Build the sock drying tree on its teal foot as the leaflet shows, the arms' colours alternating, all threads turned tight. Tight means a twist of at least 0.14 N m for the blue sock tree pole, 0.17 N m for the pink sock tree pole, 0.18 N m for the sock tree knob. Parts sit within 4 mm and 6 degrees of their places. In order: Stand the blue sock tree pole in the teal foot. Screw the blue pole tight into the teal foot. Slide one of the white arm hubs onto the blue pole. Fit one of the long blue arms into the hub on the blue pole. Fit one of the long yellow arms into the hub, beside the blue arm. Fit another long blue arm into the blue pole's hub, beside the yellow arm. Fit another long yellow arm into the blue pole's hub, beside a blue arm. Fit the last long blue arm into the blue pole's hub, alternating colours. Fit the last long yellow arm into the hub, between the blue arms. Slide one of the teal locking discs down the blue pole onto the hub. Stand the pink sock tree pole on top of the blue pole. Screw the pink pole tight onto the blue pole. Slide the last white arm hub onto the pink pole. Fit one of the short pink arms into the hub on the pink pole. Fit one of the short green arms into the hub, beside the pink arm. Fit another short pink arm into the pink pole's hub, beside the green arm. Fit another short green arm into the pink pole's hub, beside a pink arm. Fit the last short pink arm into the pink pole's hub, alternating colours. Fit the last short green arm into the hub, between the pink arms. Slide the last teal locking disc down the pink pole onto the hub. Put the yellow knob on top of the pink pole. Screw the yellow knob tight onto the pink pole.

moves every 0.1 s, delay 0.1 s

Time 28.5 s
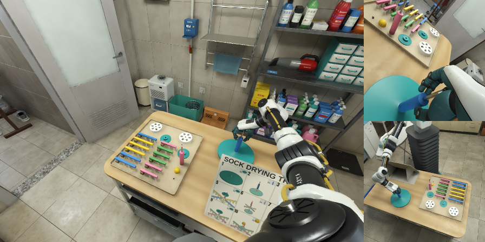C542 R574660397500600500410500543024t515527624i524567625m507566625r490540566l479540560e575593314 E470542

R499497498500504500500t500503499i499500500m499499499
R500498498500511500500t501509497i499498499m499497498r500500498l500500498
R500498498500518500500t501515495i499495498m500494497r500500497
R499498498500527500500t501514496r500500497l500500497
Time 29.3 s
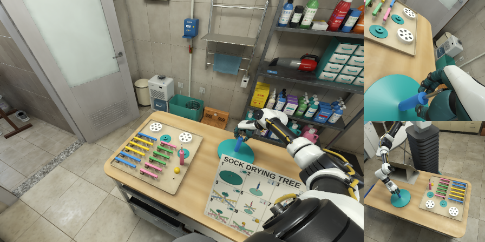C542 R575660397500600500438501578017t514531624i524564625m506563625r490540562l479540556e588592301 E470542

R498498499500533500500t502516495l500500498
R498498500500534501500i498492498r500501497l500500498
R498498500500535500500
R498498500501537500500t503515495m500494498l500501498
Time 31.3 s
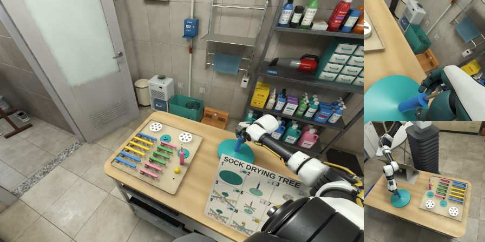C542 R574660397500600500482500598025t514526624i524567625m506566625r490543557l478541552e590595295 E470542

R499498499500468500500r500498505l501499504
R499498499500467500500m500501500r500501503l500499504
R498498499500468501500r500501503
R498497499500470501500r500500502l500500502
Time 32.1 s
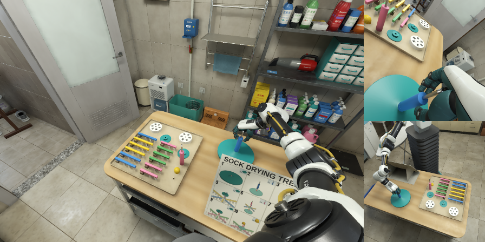C542 R575660397500600500416500554027t514526624i524568625m506568625r490540566l478539559e578594311 E470542

R498498497500495500500
hold
hold
hold
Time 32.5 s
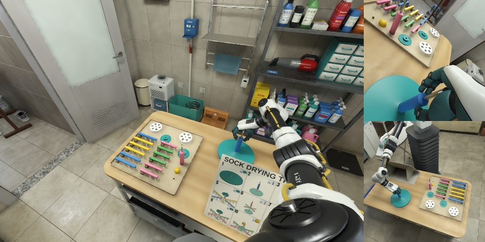C542 R574661397499600500410499543027t514526624i524568625m506568625r490540566l478539559e573592316 E470542

hold
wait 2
R499497497
hold
R499497497
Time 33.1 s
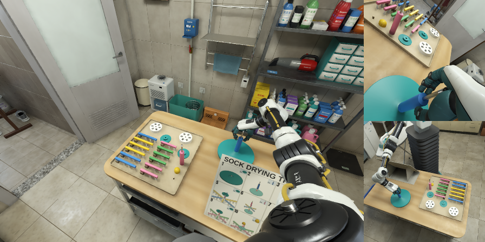C542 R574661397499600500410499543027t514526624i524568625m506568625r490540566l478539559e573593316 E470542

hold
hold
R498498498500501500500t501504500i500497500m500496500
hold
R498498497500502500500t500504500i500497500m500496500
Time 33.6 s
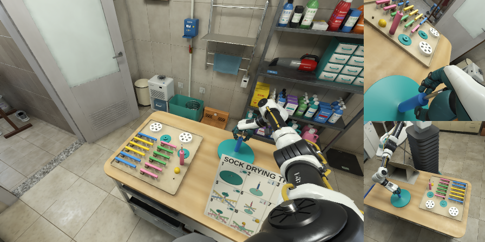C542 R574661397499600500410499544024t515528624i524566625m506566625r490540566l478539559e574593315 E470542

R498497497500504500500t500499500i500497500m501497500
R499497498500511499500t501504499i499500500m500499500
R499497498500518499500t502515496i499496499m500495498r500501498l501500498
R500498498501526499500t503525492i499491497m499491496r500500497
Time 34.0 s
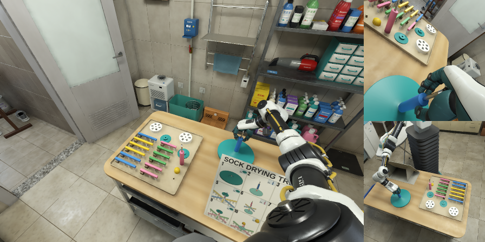C542 R574661397500600500415500552021t514528624i523564625m506563625r490540566l478539559e577593312 E470542

R499498498501531500500i499489497m500490496r500500497l501500497
R498498498501534500500t503521493r500500497
R498498498500534501500t503519494r500500497l501500498
R498498499500533501500t504517494i498491497m499491496r500500497l500500498
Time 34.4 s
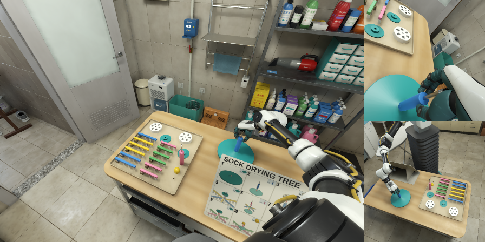C542 R574661397501600500442500581017t513531624i524563625m507563625r490540562l479539556e587593301 E470542

R498498499500533500500t504516495i499492497m499492497r500500497l500500498
R498498499501534500500t505514496i499493498m500493498l500500498
R498497499501535500500m500494498r500501497l500501498
R498498499500537500500t505513496
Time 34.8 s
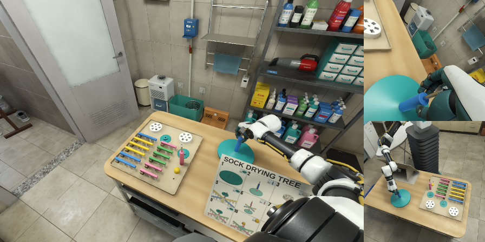C542 R574661396500600500482500598017t513531624i524563625m506563625r490540559l479539553e591594295 E470542

R498498499500542499500i499493498l500501499
R498498500500549499500t504512497r499501499l500501499
R498498500500542499500
R498498500500525500500t504511497r500501499l500501499
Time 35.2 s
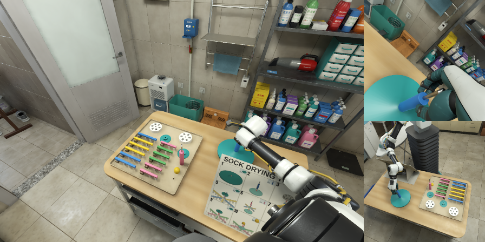C542 R574661396500600501538500593018t514531624i524564625m506563625r490541557l478541552e583604293 E470542

Ri498494498m500494498r500502499
hold
hold
R498498499499497499500t502506499i500497499m500497499
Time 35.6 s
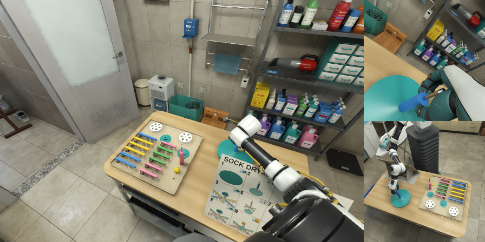C542 R574661396500600501550499587018t514531624i523564625m506563625r490543556l478542551e578609294 E470542

R498498499499491499500t499500500i501500500m500500499r500499500
R499498499499474500500t500498500i500502500m500502500
R499498499500458500500t500496500i500503500m500503500
R500498499500454500500
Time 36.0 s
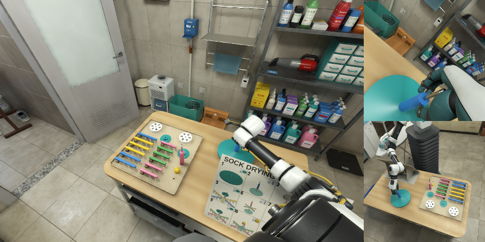C542 R574661396500600500522500598023t513528624i524566625m506566625r490542556l478542551e585603293 E470542

R500498500500459500500i500501500
R500498500500464500500i500499500
R500498500500466500500
R500498500500467500500m500501500r500499502l500499502
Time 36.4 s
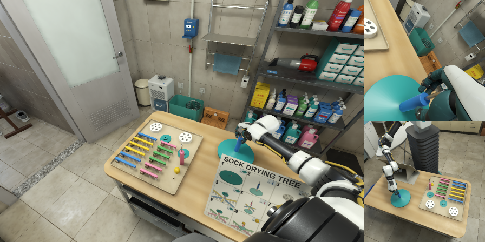C542 R574661396500600500477500597025t513526624i524567625m506567625r490542556l478542551e590596294 E470542

R500497500500468500500t501499500i500501500r500499503l500499503
R499498499500468501500r500499507l501497504
R499497499500468501500r500499506l501499505
R498498498500468500500t501500500
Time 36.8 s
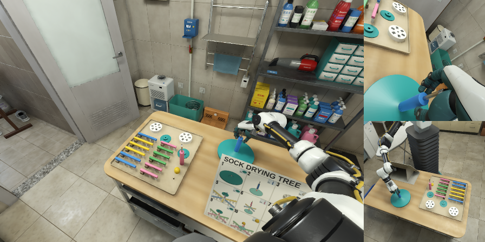C542 R574661397500600500439500579027t514526624i524567625m506568625r490541561l478539555e589592300 E470542

R498498499500469500500r500500502l500500503
R499498499500470500500r500500502
R497498498500478500500r500500502l500500502
R497498497500488500500
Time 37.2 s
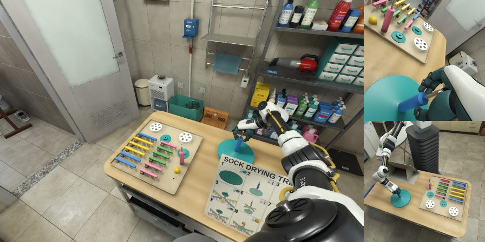C542 R574661397499600500413499549027t515525624i524568625m506568625r490540565l478539559e578594311 E470542

hold
hold
hold
Rt500505500i500496500m500495500
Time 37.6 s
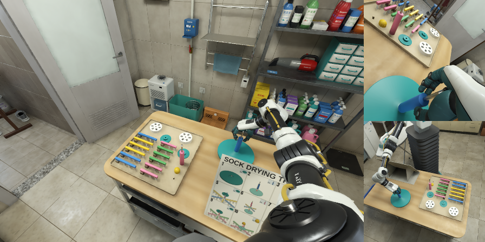C542 R574661397499600500410499543027t515525624i524568625m506568625r490540566l478539560e574593315 E470542

R499497498500501499500
R499497498500502499500t500504500i500496500m500496500
R499497498500504500500t500503499i499500500m500500499
R500498498500511500500t501510497i499497499m500497498r500500498l501500498
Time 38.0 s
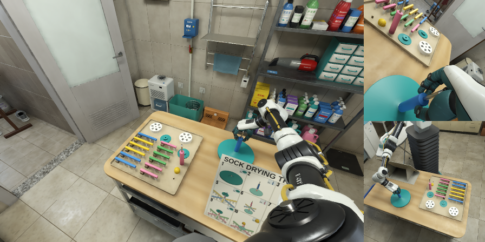C542 R574661397500600500410500545021t515528625i524564625m506564625r490540566l478539560e574593314 E470542

R500498498500519500500t502517495i499494498m500493497r500500497
R500497498500526500500t502519494i499492497m500492497r500500497l501500497
R499497498501531500500t502519494i499491497m500492497r500500497
R499497498501534500500i499490497m500491497r500500497l500500498
